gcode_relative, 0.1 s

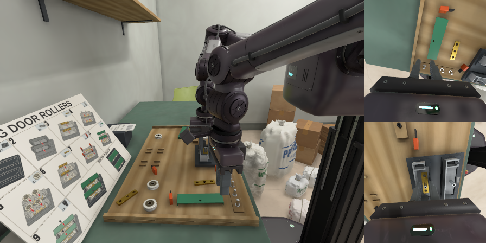R 425 0 868, 0 0 -100, -100 0 0, 18. L 396 245 903, 0 0 -100, 15 -99 0, 24. Base. Camera 459 624 1221, 7 -93 -36, -100 -7 -4

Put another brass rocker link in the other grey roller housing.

T1 G91 G1 X-0.9 Y-5.1 Z10.7 A-0.1 B0.0 C1.5 S18.5
T2 G91 G1 X2.0 Y-6.6 Z-2.1
